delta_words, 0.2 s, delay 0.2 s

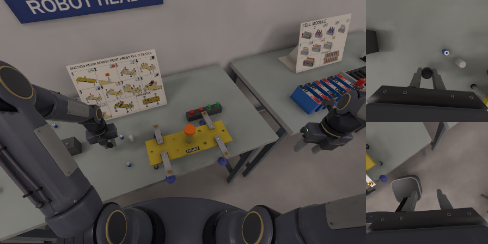R 429 526 268, 0 100 0, 99 0 -13, 50. L -335 685 370, 0 100 0, 94 0 34, 26. Base. Head 1 54. Camera 1594, 0 81 59, 100 0 0

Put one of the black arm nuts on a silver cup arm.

R right 0 L right 98 up 59 away 18 tipaway 0 close 26
